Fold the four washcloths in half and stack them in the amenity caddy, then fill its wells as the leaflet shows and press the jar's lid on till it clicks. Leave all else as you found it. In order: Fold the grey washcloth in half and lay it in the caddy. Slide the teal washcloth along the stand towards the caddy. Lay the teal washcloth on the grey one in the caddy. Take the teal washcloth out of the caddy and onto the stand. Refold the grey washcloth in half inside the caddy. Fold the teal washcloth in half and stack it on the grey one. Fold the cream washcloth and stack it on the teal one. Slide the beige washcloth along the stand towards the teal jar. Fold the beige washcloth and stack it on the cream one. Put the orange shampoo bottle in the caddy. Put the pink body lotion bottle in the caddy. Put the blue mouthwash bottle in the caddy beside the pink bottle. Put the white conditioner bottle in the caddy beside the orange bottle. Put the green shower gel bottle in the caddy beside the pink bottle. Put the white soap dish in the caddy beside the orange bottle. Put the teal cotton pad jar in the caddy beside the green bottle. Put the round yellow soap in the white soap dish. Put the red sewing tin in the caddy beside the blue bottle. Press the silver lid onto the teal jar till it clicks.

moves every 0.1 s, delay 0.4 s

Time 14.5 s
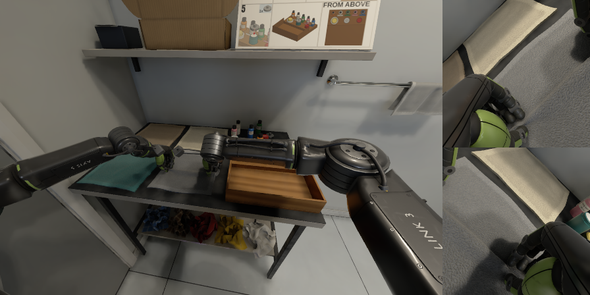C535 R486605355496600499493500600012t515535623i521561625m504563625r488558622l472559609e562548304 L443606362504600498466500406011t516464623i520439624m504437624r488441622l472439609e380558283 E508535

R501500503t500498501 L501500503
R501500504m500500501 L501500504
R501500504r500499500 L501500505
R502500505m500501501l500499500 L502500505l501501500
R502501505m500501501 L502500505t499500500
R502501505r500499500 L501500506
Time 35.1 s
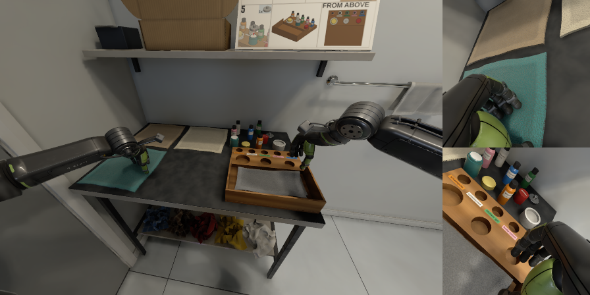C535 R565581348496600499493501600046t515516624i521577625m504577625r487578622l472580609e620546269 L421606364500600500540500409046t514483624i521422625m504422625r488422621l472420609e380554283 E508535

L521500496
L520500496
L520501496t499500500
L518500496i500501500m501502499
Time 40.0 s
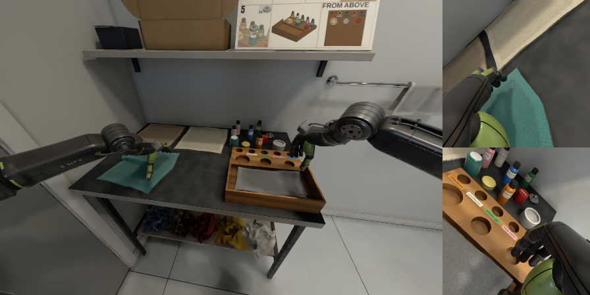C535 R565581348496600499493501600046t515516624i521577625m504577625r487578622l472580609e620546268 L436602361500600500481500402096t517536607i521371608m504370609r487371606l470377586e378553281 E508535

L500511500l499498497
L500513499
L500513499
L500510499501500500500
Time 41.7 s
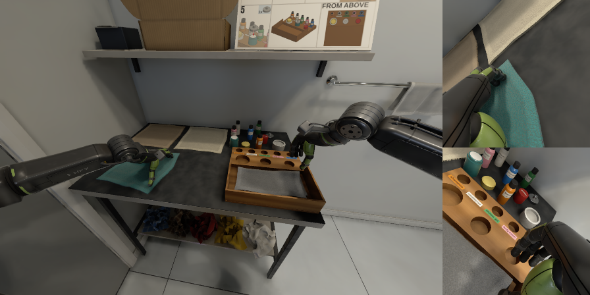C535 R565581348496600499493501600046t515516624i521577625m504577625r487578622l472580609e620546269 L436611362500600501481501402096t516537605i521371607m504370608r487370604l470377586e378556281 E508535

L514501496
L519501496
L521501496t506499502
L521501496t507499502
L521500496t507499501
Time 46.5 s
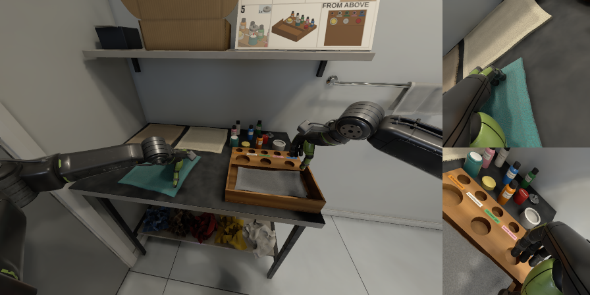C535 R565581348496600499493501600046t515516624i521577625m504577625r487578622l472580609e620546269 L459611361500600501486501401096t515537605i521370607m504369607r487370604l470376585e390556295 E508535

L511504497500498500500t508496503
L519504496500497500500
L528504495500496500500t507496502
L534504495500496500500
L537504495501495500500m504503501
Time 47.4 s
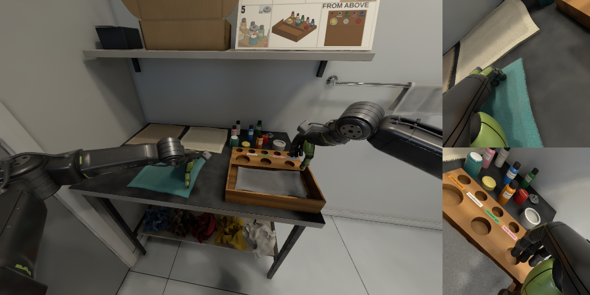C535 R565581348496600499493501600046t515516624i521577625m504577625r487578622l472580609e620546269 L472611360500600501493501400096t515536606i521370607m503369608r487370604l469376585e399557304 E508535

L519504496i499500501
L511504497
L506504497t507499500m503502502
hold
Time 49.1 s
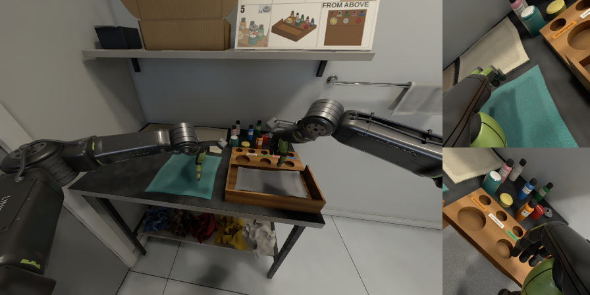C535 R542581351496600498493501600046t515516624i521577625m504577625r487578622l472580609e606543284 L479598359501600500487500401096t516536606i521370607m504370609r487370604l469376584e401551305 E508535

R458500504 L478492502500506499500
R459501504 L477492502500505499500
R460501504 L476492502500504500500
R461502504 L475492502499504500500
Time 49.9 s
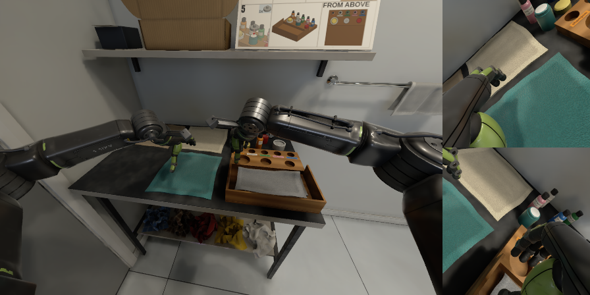C535 R506582355496600498493501600046t515516624i521577625m504577625r487578622l472580609e578541299 L460592362503600499471500404096t515536606i521370607m504370609r487370604l469376584e388551293 E508535

R479505501 L482495501
R485503501 L488496501
R493501500 L494497500
R499500499
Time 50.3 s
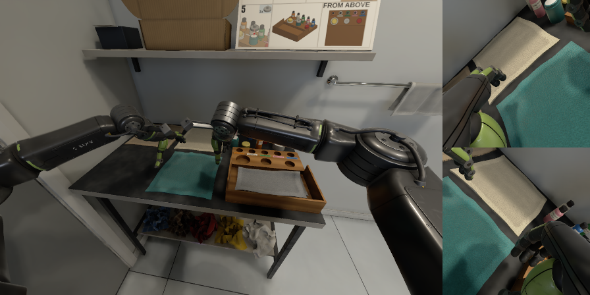C535 R491586357496600498493501600046t515516624i521577625m504577625r487578622l472580609e565541302 L448589363504600498467500406096t515536606i521370607m504370609r487370604l469376584e383551287 E508535

hold
hold
hold
hold
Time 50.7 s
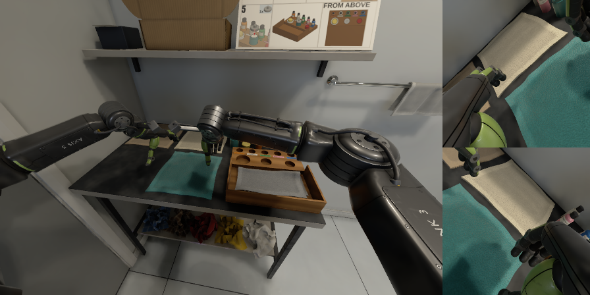C535 R486587357496600498493501600046t515516624i521577625m504577625r487578622l472580609e561542303 L443588364504600497466499406096t515536606i521370607m504370609r487370604l469376584e382551286 E508535

hold
R502499499 L502498499
hold
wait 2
Li500501502
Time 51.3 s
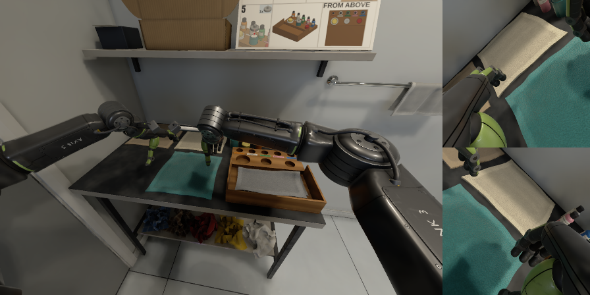C535 R486587357496600499493501600046t515516624i521577625m504577625r487578622l472580609e561542303 L443588363504600497466499406096t515536606i521370607m504370609r487370604l469376584e382551286 E508535

Lt500495505i500506507m500503503r500501502
Lt501488511i500512512m500511509r500505506l500502503
Lt499481514i500519514m500515512r500515512l500506507
Lt499482511i500519511m500516511r500518513l502515514
Lt502487507m500510507l502517514
Lt502493503m500510505r500507505
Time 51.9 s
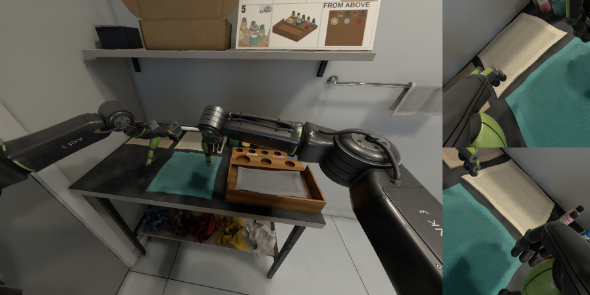C535 R486587357496600499493501600046t515516624i521577625m504577625r487578622l472580609e561542303 L444588363504600497466499406096t515534609i521373611m504371610r487370605l469376584e382551286 E508535

Lt500497501r500506503l501507505
hold
R501500499 L501501499t499488502i500517502m500513501r500516502l501510506
R501504499 L501504500t500483502m500513501r500514501
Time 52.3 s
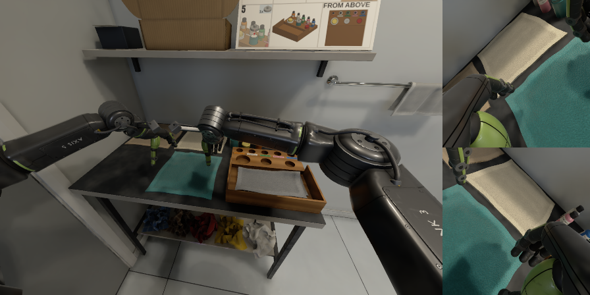C535 R486587357496600499493501600046t515516624i521577625m504577625r487578622l472580609e561542303 L444588363504600497466499406096t516514622i521393624m504388623r487388619l471392599e382551286 E508535

R501507499 L501506500t500484501i500514501m500512500r500513500
R501507499 L501507499t500489500i500510500m500511500r500511500l500510504
R501507499 L501507499t500490500i500510500m500511500r500512500l500511503
R502507499 L501507499t500489500i500510500m500512500r500512500l500511502
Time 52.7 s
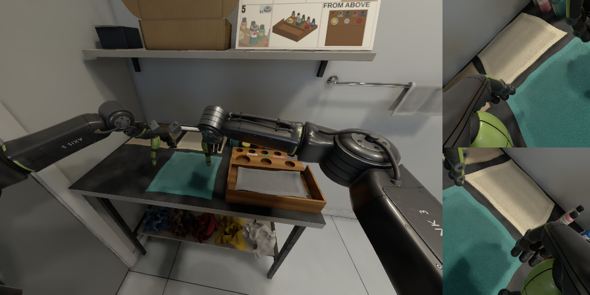C535 R486588357496600499493501600046t515516624i521577625m504577625r487578622l472580609e561542303 L444589364504600497466499406091t515507624i521403626m504399625r487399622l472400604e382552286 E508535

R502507499 L501506499t499500500i500498500m500500499r500506500
R501507499 L501507499t500492499i500503499m500502499r500505500l500505499
R501507499 L501507499t500498500i500503500m500505500r500504500
R501507499 L501507499i500504500m500505501r500503500
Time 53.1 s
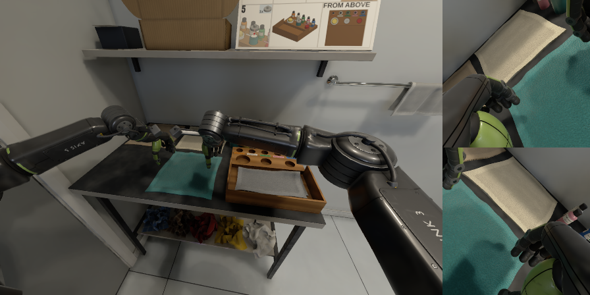C535 R486591357496600499493501600046t515516624i521577625m504577625r487578622l472580609e562544303 L444592364504600497466499406060t515491625i521418626m504414626r487414622l472413610e382553286 E508535

R501506499 L501506500t500499500i500502500m500505500l500501500
R501507499 L501507500t500492499i500504499m500501499
R501507499 L501507499t501482497i500510499m500504499
R501507499 L501507499t500501500i501500500m500501500e499500499
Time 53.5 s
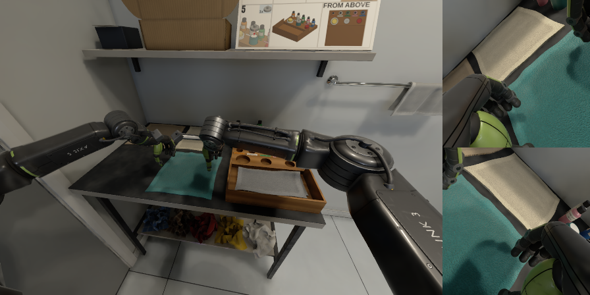C535 R486595357496600499493501600046t515516624i521577625m504577625r487578622l472580609e562546303 L444596364504600497466499406049t515484624i521421626m504419625r487421622l472420609e382554286 E508535

R501507498 L500506499e499500500
R501507499 L501506499e499501499
R501507499 L501507499i500498500e500503500
R501506499 L501506500e500502500
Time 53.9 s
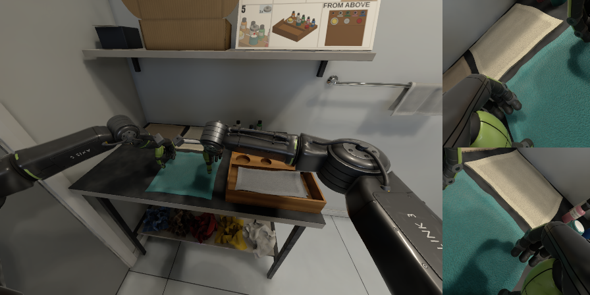C535 R486598357496600499493501600046t515516624i521577625m504577625r487578622l472580609e562548303 L444600364504600497466499406033t515474623i521428625m504423625r487422622l472420609e382555285 E508535

R501506499 L501506500
R501505499 L501505499
R500505499 L501505499
R500504499 L500504499
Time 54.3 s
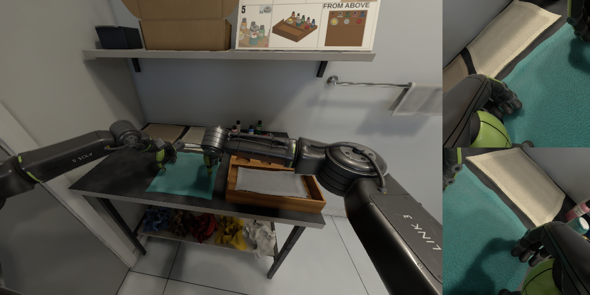C535 R487602357496600498493501600046t515516624i521577625m504577625r487578622l472580609e562550304 L444603364504600497466499406046t515483624i521423625m504423625r487422622l472420609e382555285 E508535

R501503499 L500503499
R501502499 L501502499
R501502499
hold
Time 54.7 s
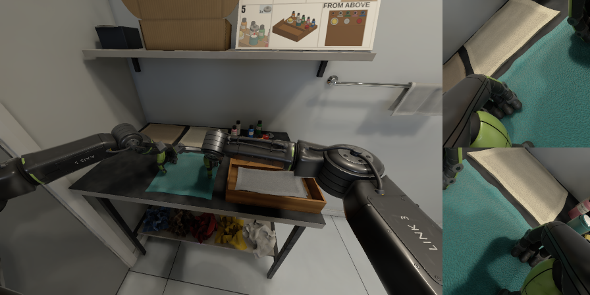C535 R486605357496600498493501600046t515516624i521577625m504577625r487578622l472580609e562552304 L444606364504600497466499406046t515484624i521423625m504423625r487422622l472420609e382556285 E508535

Rm500500501
Rt500501500 Lm499499501
hold
Rt500506499i500498500m500499500r500494500l500494500 Lt500495500i500502500m500500501r500506500l500506500
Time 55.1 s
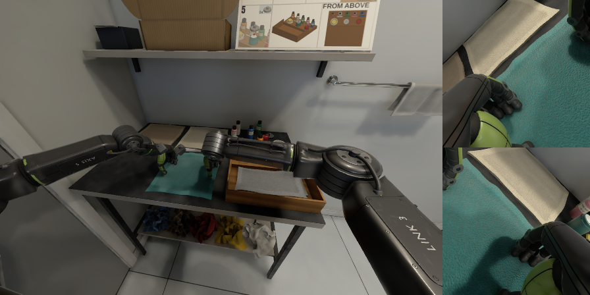C535 R486605358496600499493501600046t515516624i521577625m504577625r487578622l472580609e562552304 L444606364504600498466499406046t515484624i521423625m504423625r487422622l472420609e382556286 E508535

Rt501516497i500493499m500497499 L500501499t501484497i500508499m500503499
Rt502526494i500488498m500494498 Lt502474494i499513498m500506498
Rt502525494i500487498m500493499r500497500l500498500 Lt502476494i499513498m500507499r500504500l500503500
Rt501518495i500488498m500492499r500496500l500497500 Lt501487497m500507499r500504500l500504500
Rt500505499i500494499m500493500r500495500l500495500 Lt500499501m500506500r500506500l500505500
Rt499497502i500497500r500494500l500494500 Lt498518505i501494502m500503501r500501500l501500500
Rt499493504i500500501m500495501r500494500l500494500 Li501492502r500499500l500498500
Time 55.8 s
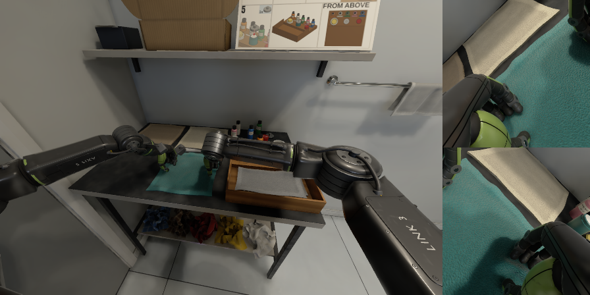C535 R486605358496600499493501600018t517538620i521568624m504574624r487572622l472574609e562552304 L444607364504600498466499406017t516462620i520434624m504426624r487428622l472426609e382556285 E508535

Rt499495503m500495500 Lt499511503i501495502m500504501r500501500l500500501
Rt500498501i500499500r500496500l500497500 Lt500499500i500500501m501500500r500504500l500504500
Rt500499500i500499500m500495499r500497500l500497500 Lt501488498i500506499m500502499
Rt500497501i500501501m500496500 Lt502479494i499511497m500505498
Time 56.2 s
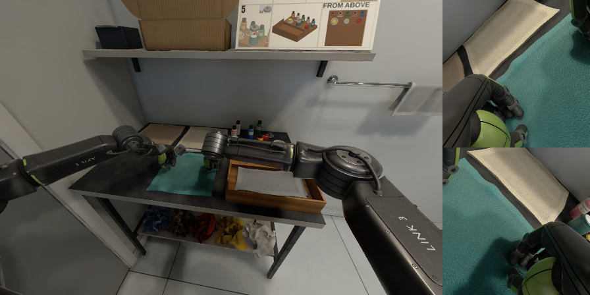C535 R486605358496600499493501600010t516541620i521562624m504570625r487566622l472568609e562552304 L444607364504600498466499406024t515470623i521433625m504429625r487431622l473429609e382556285 E508535

Ri500501501 Lt502477492i499513496m500506498
Rt500503499i500498499m500495499 Lt502480492i499512496m500508498r500501500l500502500
Rt501510497i500494498m500493498r500499500l501499500 Li500509498m500507499r500502500l500503500
Rt502519492i499489496m500490497 Lt501491497i500508498m500506499r500503500
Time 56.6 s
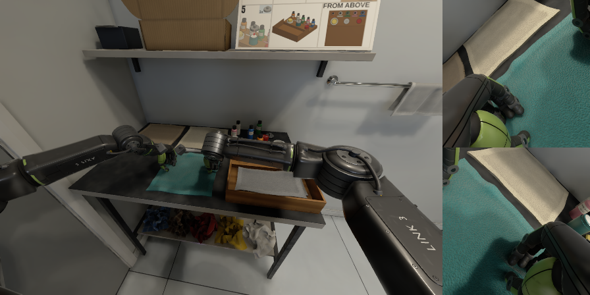C535 R486605358496600499493500600012t516538622i521562624m504568625r487562622l472564609e562552304 L444607364504600498466499406015t516463622i521436625m504429625r487435622l473432609e382556285 E508535

Rt502518492i499490497 Lt501491496i500509497m500505499r500504500l500503500
Rt502517492i499490497m501492498r500498500l500499500 Lt501491496i500510496m500505499r500505500l500504500
Ri500489497 Lt502491496i500511496
Rt502517492m501492498r500498500l500498500 Lm500503500
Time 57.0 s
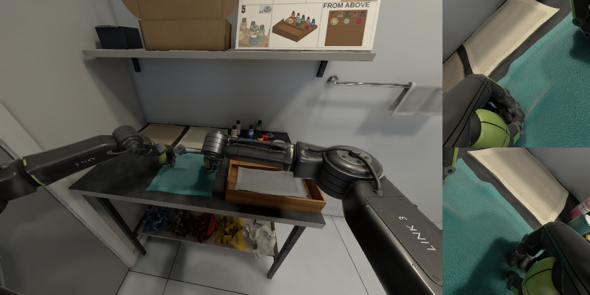C535 R486605358496600499493501600004t516543620i521559623m504564624r487561622l473563609e562552304 L444607364504600498466499406000t517449617i520443623m504437623r487436622l473435609e382556285 E508535

Ri500488496m500492498r500498500l500497500 Lt499516508i500500502m500500503r500503500l500502500
Rt502518492i499487496
Rm500491497r500498500 Li500501501m500501502
Ri499486495l500499500 Lt501499500i500502499r500505499l500504500
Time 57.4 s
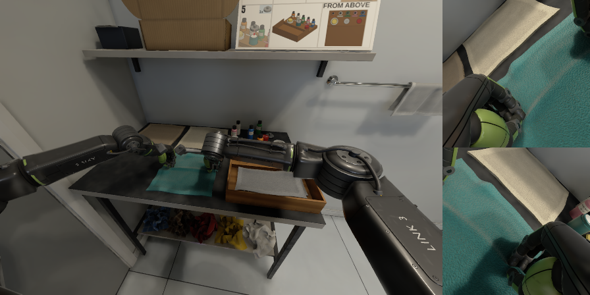C535 R487605358496600499493501600002t516544620i521559624m504563624r487559622l473562609e562552304 L444607364504600498466499406000t516447617i521442624m504441623r487440622l472439609e382556285 E508535

Rt503519491i500485495m501491497r500498500l500498500 Lt502485494i499508497m500503498l500505500
Lt503475489i499513495m500506498
Lt503475487i499514494m500507497r500502500
Rt502520490i499485494m500491497r500499500l500499500 Lt504479489
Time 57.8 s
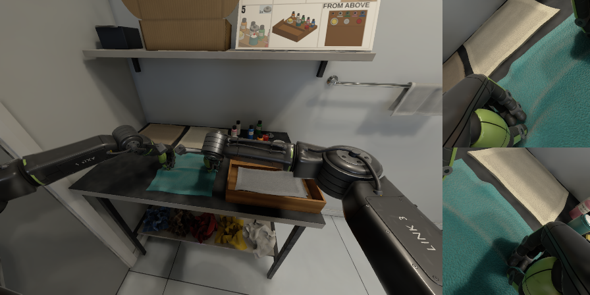C535 R486605358496600499493501600001t516544621i520559625m504561625r487557622l473559609e562552304 L444606364504600498466499406003t515460624i521443625m504442625r487443622l472441609e382556286 E508535

Rm500491497
Rr500499500
Rm500491497 Lt501507504i500502501m500502502r500505500l500504500
Rt502521490i499484494l500499500 L501499499t501514505i500493501m500493502r500493500l500498501
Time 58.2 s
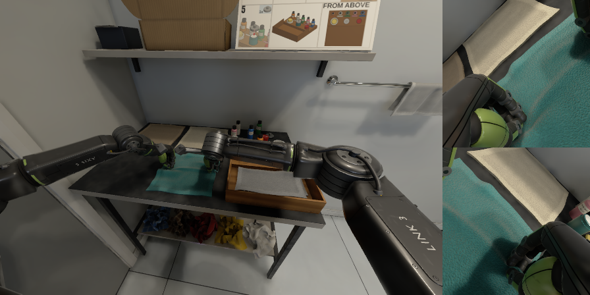C535 R486605358496600499493501600000t516544621i521559625m504560625r487555622l472557609e562552304 L444607364504600498466499406000t514450620i521445624m504445624r487447622l472445609e382556286 E508535

L501495499t501529503i500483500m500479501r501479499l500478500
Rm501491497r500499500 L501491498t502526501i500473499m501477499r500473500l500475500
Rm501490496l500499500 L501487498501500499500t501528499i499474499m501478499r500482500
Rt503521489 L501487498502500499500t500513499i499490500m500491500r500492500l501491499
Ri499483493r500499500 L500489498502500500500t499505500i500501501m500499501
L500490497t499499500m500503501
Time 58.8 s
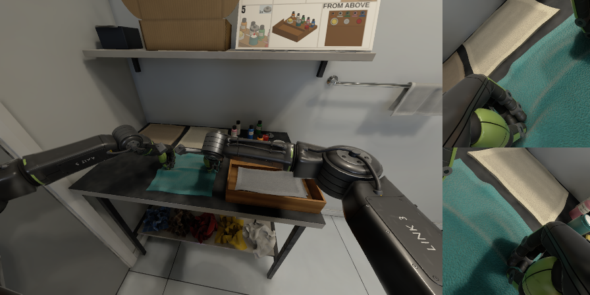C535 R486605358496600499493500600000t516545621i521559625m503560625r487554622l472556609e562552304 L444606364504600497466499406018t515468625i521435625m504433625r487435621l471435610e382556286 E508535

L500493496i500504500
L501496496
L501498497i500501500
L501499497
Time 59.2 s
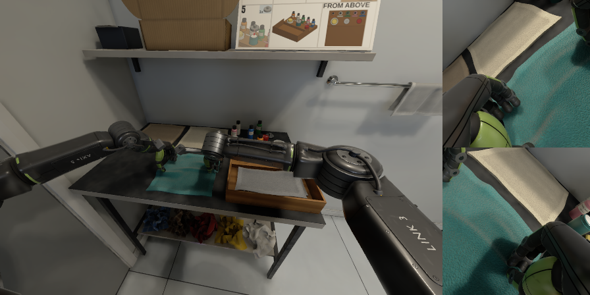C535 R486605358496600499493500600000t516545622i520559625m504560625r487553622l472555609e562552304 L444601364504600499466501406051t515486624i521420625m504420625r488423621l472421609e381555284 E508535

L500500497
L500501497
L501502498
L501503499
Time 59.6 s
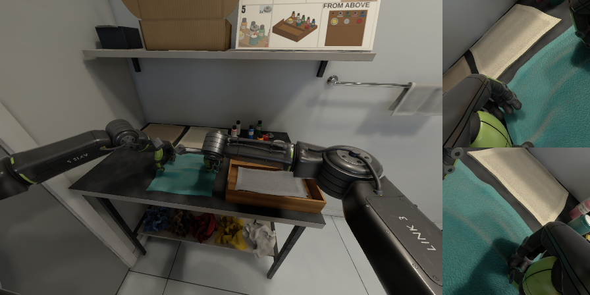C535 R486605358496600499493500600000t515545621i519559625m504560625r487553622l472555609e562552304 L444600362504600499466501406047t515484624i521423625m504422625r488422621l472420609e381555284 E508535

L501504499
L501504499
L501505499
L500506499
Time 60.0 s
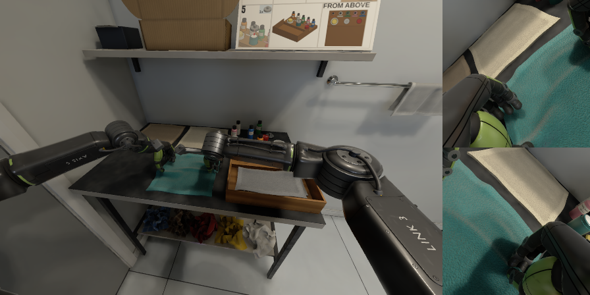C535 R486605358496600499493500600000t515545621i519559625m504560625r487553622l472555609e562552304 L444601362504600499466501406047t515484624i521423626m504422625r488422621l472420609e380555283 E508535

L500506500
L500505500
L501505499t501500501
L501504499
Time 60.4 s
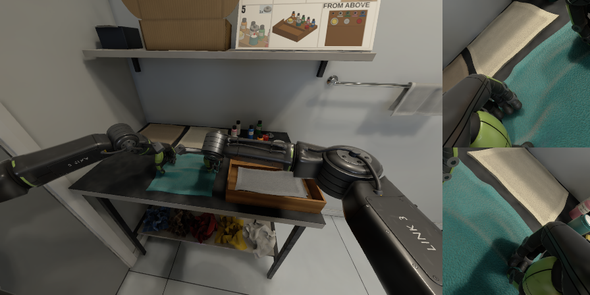C535 R486605358496600499493500600000t515545621i519559625m504560625r487553622l472555609e562552304 L444604362504600499466501406047t515484624i521423626m504422625r488422621l472420609e380556283 E508535

hold
hold
Lt501495499i500503499m500501500r500506500l500506500
Lt501484498i500508499m500504500
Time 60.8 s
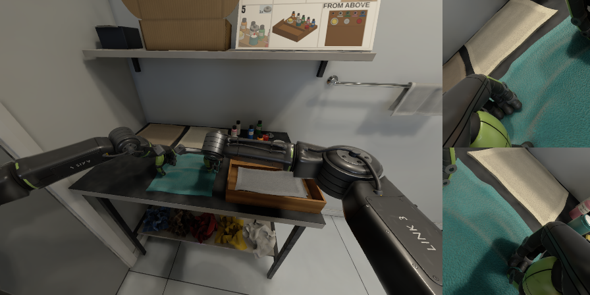C535 R486605358496600499493501600000t515545621i519559625m504560625r487553622l472555609e562552304 L444606362504600499466501406046t515484624i521423626m504422625r488422621l472420609e380557283 E508535

Lt502475495i500513498m500506499
Lt502475494i500512498m500508499r500503500l500503500
Lt501487497m500508499r500505500l500505500
Lt500500501i500503500r500506500l500506500
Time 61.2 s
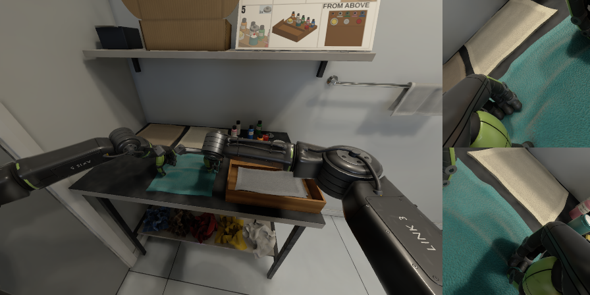C535 R486605358496600499493501600000t515545621i519559625m504559625r487553622l472555609e562552304 L443606362504600499466501406042t515481624i521426625m504423625r488427621l472425609e380557283 E508535

Lt499505502i500501501m500505500r500505500l500505500
Lt499508502i500498501m500502500r500501500l500501500
Lt499512502i500494501m499500500r500496500l500496500
Lt499514502i500492501m500498500r500493500l500493500
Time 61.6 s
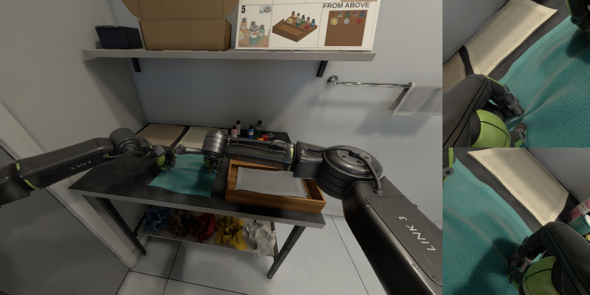C535 R486605358496600499493501600000t515545621i519559625m504559625r487553622l472555609e562552304 L444607362504600500466501406013t516461620i521436623m504429625r488432621l472430609e380557283 E508535

Lt499512502i500492501
Lt500510502i500494501
Lt500504502i500497501r500503500l500503500
Lt501495500i500503500m500501500r500506500l500506500
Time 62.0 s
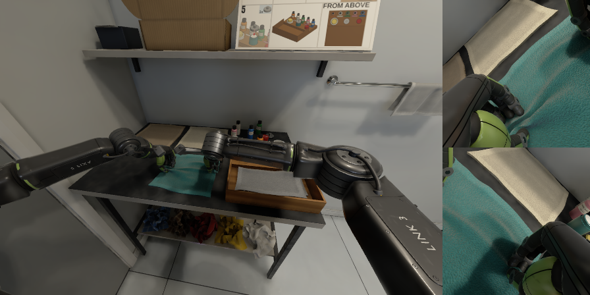C535 R486605358496600499493501600000t515545621i519559625m504559625r487553622l472555609e562552304 L444607362505600500466501406026t515471623i521432625m504429625r488430621l472428609e380557283 E508535

Lt501487498i500507499m500503500
Lt501482495i500510498m500505499
Lt502481494i500510497m500506499r500502500l500502500
Lt502483494i500510497m500507498r500503500l500503500
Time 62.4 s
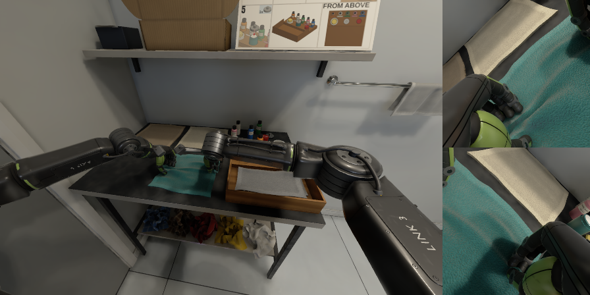C535 R486605358496600499493501600000t515545621i519559625m504559625r487553622l472555609e562552304 L444606362504600500466501406032t515475624i521429626m504428625r488430621l472429609e380557283 E508535

Lt501493498i500506499m500505499r500503500
Lt501487495i499509498m500507499
Lt501486494i499510497m500507498r500502500l501502500
Lt502484493i499512496m500508498r500503500l501503500
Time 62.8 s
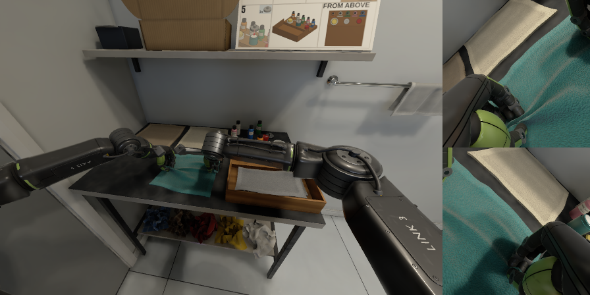C535 R486605358496600499493501600000t515545621i519559625m504559625r487553622l472555609e562552304 L444607362504600500466501406009t517459620i521438623m504432624r488434621l472432609e380557283 E508535

Lt502484493m500508498r500503500
Li500513496r500503500l500502500
Lt502484492m500508498l500502500
Lt502483492i499514496r500502500
Lm500508498r500502500l500502500
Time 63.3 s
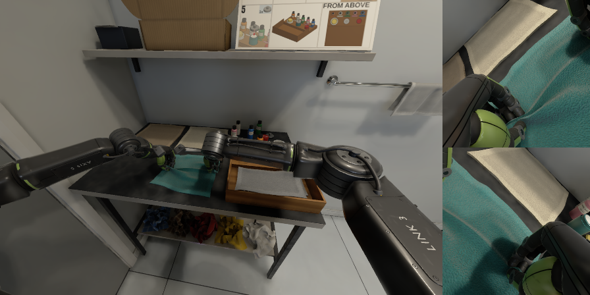C535 R486605358496600499493501600000t515545621i519559625m504559625r487553622l472555609e562552304 L444607362505600500466501406005t516457620i521438624m504435624r488437622l473436609e380557283 E508535

Lt502482492i499515495r500502500
Lm501508498r500502500l500502500
Lt502481491r500502500
Li499516495m501509497r500502500
Lm500509497l500501500
Li499516494
Lt502480490i499517494m500509497r500502500l500501500
R501499497 L500498498l500501500
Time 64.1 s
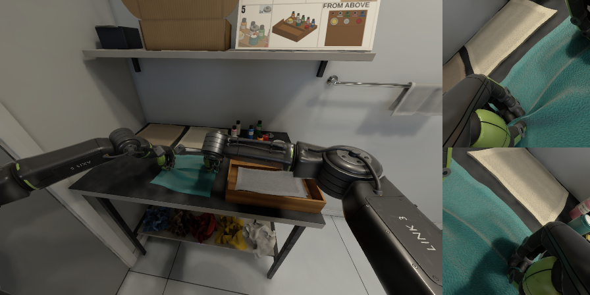C535 R486605358496600499493501600000t515545621i519559625m504559625r487553622l472555609e562552304 L444607362505600500466502406004t516457621i521439625m504437625r487442622l473441609e380557283 E508535

R501494497 L500493498
R501486498 L500485498499500500500t503479490m501509497l500501500
R501479499e499486499 L501478498499500500500r500501499
R501475499 L501474499499500501500
R501475499 L501474499t503478489i500518493m500508497r500501500l500501500
R501475499 L501474499r500501500e502490502
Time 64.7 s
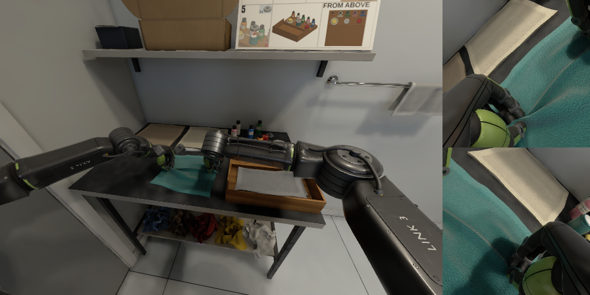C535 R487604357496600499493501600000t515544622i519559625m504559625r487553622l472555609e562551304 L444605362505600499466501406003t516457621i520439625m504439625r487444622l472442609e380556283 E508535

R501476498 L501475498e501491501
R500476496 L501476497e502491502
R501475495 L501476496
R501475495 L501475495
